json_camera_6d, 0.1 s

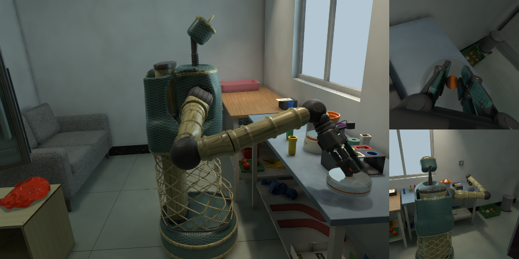R 537 129 903, 48 85 -23, -75 25 -61, 26. Base. Camera 547, -6 -95 -31
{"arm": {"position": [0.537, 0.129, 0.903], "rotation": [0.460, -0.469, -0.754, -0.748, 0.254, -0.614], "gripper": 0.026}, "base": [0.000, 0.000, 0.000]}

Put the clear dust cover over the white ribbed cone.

{"arm": {"position": [0.541, 0.078, 0.920], "rotation": [0.479, -0.480, -0.735, -0.724, 0.257, -0.640], "gripper": 0.000}, "base": [0.000, 0.000, 0.000]}
